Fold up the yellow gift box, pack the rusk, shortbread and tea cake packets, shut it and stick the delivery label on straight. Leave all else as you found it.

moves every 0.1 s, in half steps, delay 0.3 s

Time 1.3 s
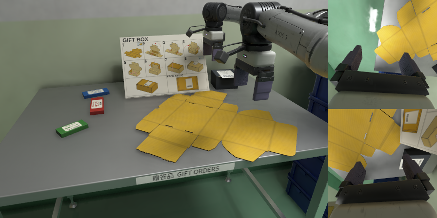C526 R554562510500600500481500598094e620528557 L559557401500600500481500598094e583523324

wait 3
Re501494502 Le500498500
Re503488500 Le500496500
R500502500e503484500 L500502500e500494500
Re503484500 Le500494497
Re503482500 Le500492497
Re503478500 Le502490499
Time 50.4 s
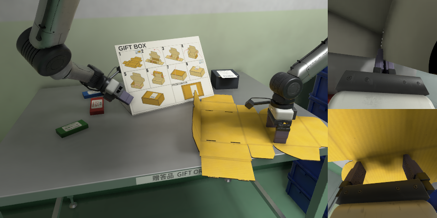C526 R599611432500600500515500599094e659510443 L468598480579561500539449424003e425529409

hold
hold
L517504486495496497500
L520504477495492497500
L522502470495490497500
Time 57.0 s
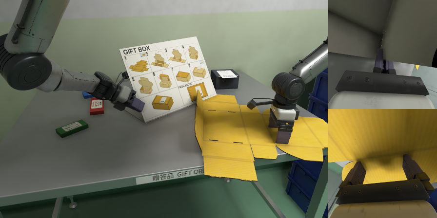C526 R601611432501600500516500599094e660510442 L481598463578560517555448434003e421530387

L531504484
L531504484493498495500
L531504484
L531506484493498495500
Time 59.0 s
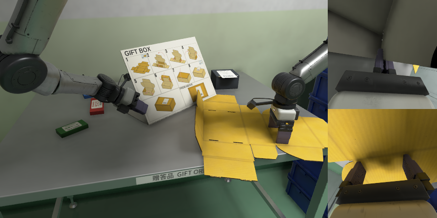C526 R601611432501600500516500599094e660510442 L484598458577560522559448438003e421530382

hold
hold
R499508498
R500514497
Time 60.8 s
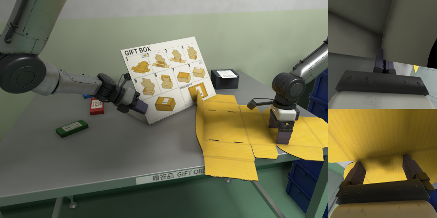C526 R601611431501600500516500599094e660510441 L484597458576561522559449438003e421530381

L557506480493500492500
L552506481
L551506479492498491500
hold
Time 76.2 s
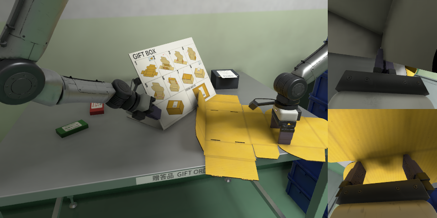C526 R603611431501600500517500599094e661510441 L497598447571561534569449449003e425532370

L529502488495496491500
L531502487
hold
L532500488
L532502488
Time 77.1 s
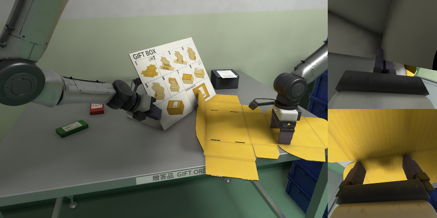C526 R603611431501600500517500599094e661509441 L498598447571561536570449450003e425532369

L534502487495498491500
L534502487
hold
L535502488493498492500
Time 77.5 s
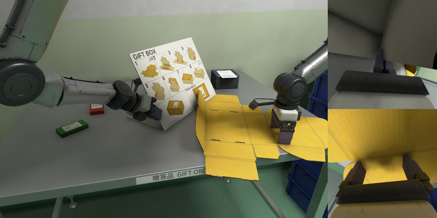C526 R603611431501600500517500599094e661509441 L498598446571561536570449450003e425532369

L535502488
L536502487495498491500
L536502487495498491500
hold
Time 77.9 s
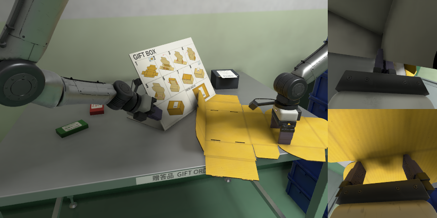C526 R603611431502600500516500599094e661509441 L498598446571561537570449450003e426532368

L536502487
L536502487495498491500
hold
L538502488
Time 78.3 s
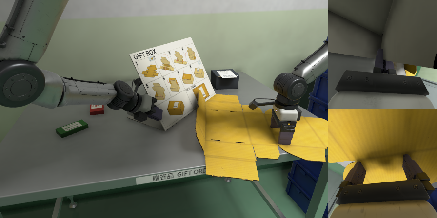C526 R603611431502600500516500599094e661509441 L498598446570561537571449451003e426532368

L538504488
L539504487495498491500
hold
L539502487
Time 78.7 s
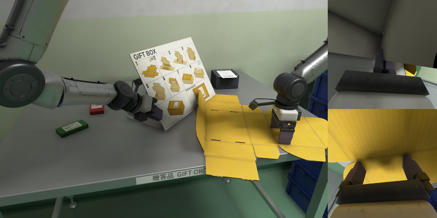C526 R603611431502600500516500599094e661509441 L498598445570561538571449451003e426532367

L539502487492498491500
hold
L540502489
L540504489495498491500
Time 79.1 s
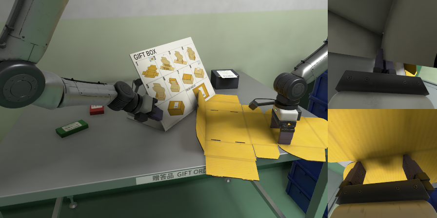C526 R603611431502600500516500599094e661509441 L499598445569561538571449451003e426532367

L540504489
L540504489
L540502489492498491500
L542502487
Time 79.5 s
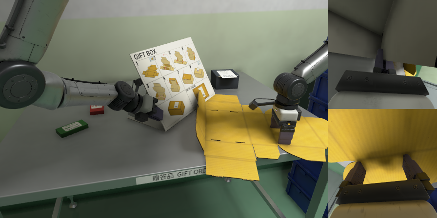C526 R603611431502600500516500599094e661509441 L499598445569561539572449452003e427532366

hold
L542504487
L542504487494498490500
L542504487
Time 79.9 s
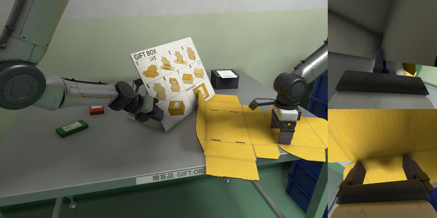C526 R603611431502600500516500599094e661509441 L499597445569561539572449453003e427532365

L542504487
L544504486
hold
L544504486492498491500
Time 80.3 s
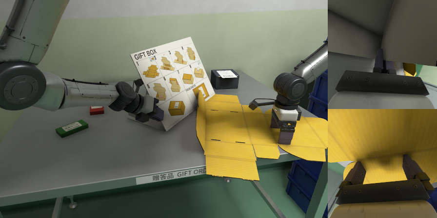C526 R603611431502600500516500599094e661509441 L499597444568561540572450453003e427532365

hold
L545504488
L545504488
R485524497 L545504488494498490500
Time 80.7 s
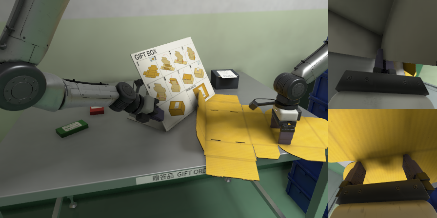C526 R603611431502600500516500599094e661509441 L500597444568561540573450453003e428533364

L545504488
L545502488
L545502488
hold
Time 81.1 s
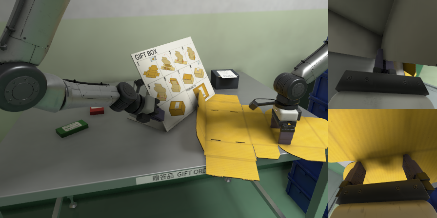C526 R603611431502600500516500599094e661509441 L500598444568561541573450454003e428533363

L546504486
hold
hold
L546504486491498489500
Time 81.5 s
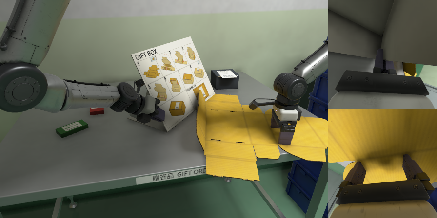C526 R603611431502600500516500599094e661509441 L500597443568561542573450454003e429533363

hold
L546504486494498490500
L546504486
hold
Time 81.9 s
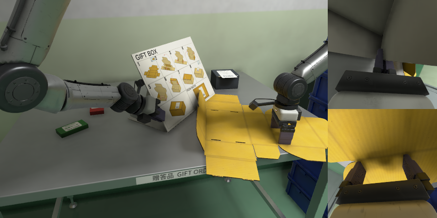C526 R603611430502600500516500599094e661509441 L501598443567561542574450455003e429533363

L546502486
L549502486492498488500
hold
L549504486
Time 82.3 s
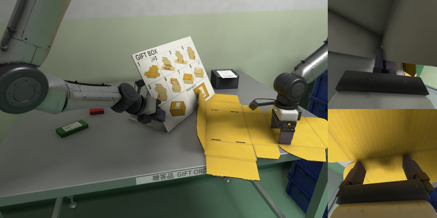C526 R603611430502600500516500599094e661509441 L501598443567561543574450455003e430533362

L549504486492498488500
hold
L551502485
hold
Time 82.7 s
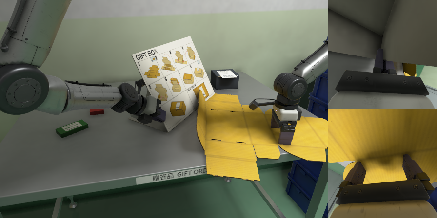C526 R603611430502600500516500599094e661509441 L501598443567561543574450455003e430533361

L551504485492498488500
hold
L551504485
hold
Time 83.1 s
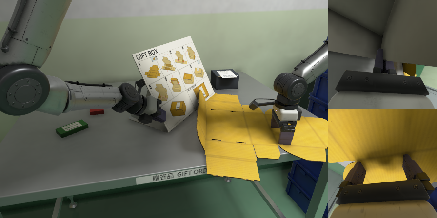C526 R603611430502600500516500599094e661509441 L501597442566561543575451456004e431533360

hold
hold
hold
L548504488
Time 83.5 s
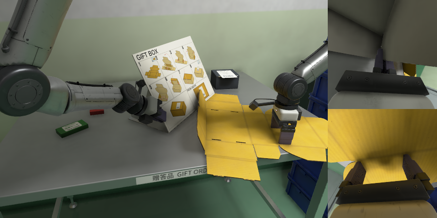C526 R603611430502600500516500599094e661509441 L502597442566561544575451456004e431533360

L546504486492502488500
L545504488
L545504488492502488500
L542504487492502488500
hold
L542504487491502489500
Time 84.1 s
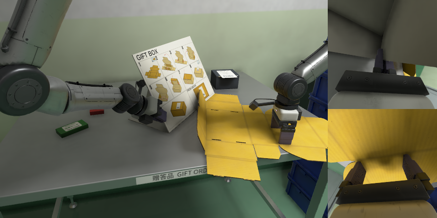C526 R603611430502600500516500599094e661509441 L502597442566561543575450456003e431533360

hold
L542504487492502491500
hold
hold
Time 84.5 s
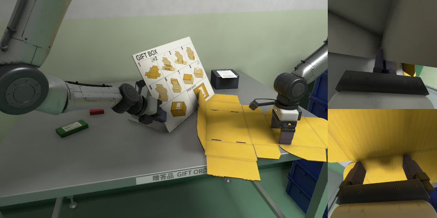C526 R603611430502600500516500599094e661509441 L502597442567561543574450455003e430533361

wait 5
L540504489
hold
L540504489492500491500
hold
hold
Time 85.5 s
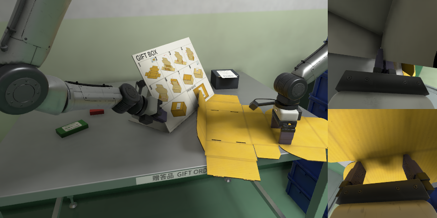C526 R603611430502600500516500599094e661509441 L502597441567561542574450455003e430533361

L540504489
hold
hold
hold
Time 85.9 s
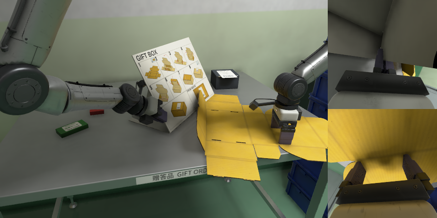C526 R603611430502600500516500599094e661509441 L502597441567561542574449455003e430533361

hold
hold
L539504490
hold
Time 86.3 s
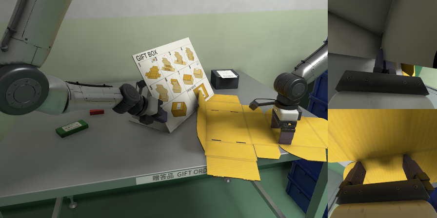C526 R603611430502600500516500599094e661509441 L503597441567561542574449455003e430533361

L539504490
hold
L539504490
hold
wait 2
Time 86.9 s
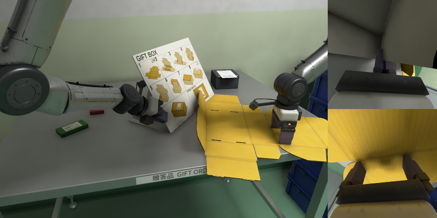C526 R603611430502600500516500599094e661509441 L503598441567560543574449456003e431533360

L539504490493500492500
hold
hold
hold
hold
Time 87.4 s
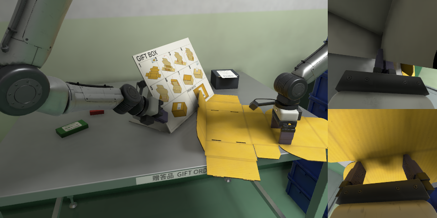C526 R603611430502600500516500599094e661509441 L503598441567560543574449456003e431533360

hold
hold
L536502490
hold
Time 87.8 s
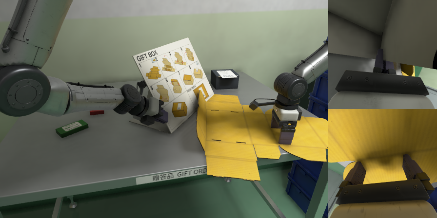C526 R603611430502600500516500599094e661509441 L503598441567561543574449456003e431533360

hold
hold
hold
L535504491
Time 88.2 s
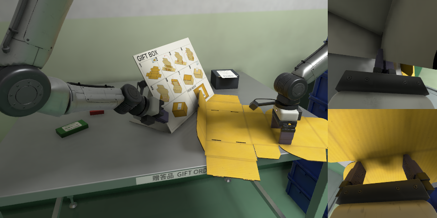C526 R603611430502600500516500599094e661509441 L504597441567561543574449456003e432533360

hold
L535504491
L535502491
hold
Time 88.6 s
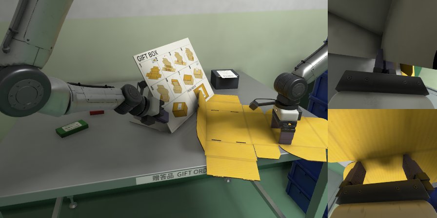C526 R603611430502600500516500599094e661509441 L504598440567560543574449456003e432534360

L535502491
hold
L535504491
L535504491493500492500
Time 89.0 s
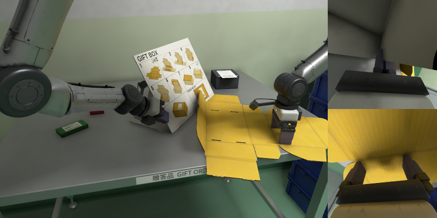C526 R603611430502600500516500599094e661509441 L504598440567561543574449456003e432534359

hold
hold
hold
L533502492
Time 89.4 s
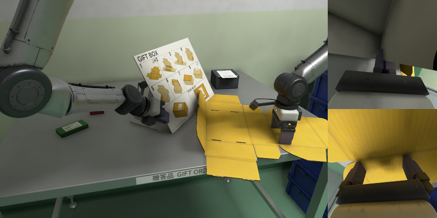C526 R603611430502600500516500599094e661509441 L504598440567560543574449457003e432534359

hold
L533502492
hold
hold
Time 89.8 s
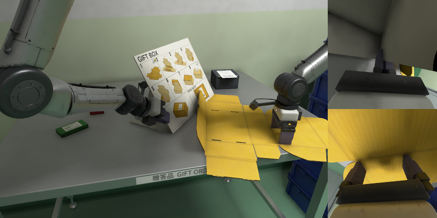C526 R603611430502600500516500599094e661509441 L505598440567561543574449457003e433534359

L532502491
hold
hold
hold
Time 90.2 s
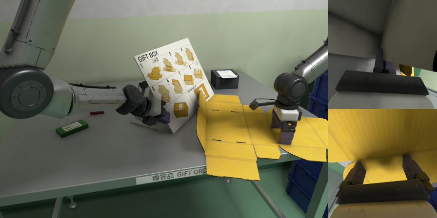C526 R603611430502600500516500599094e661509441 L505598440567561544575449457003e433534359

L530502492
L530502492495500491500
hold
hold
hold
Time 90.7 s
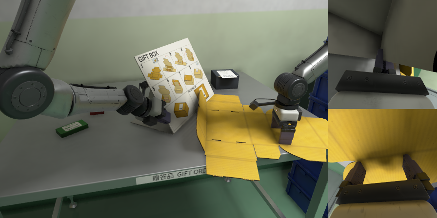C526 R603611430502600500516500599094e661509441 L505598440567561544575449457003e433534358

L529500494
L529500494
hold
hold
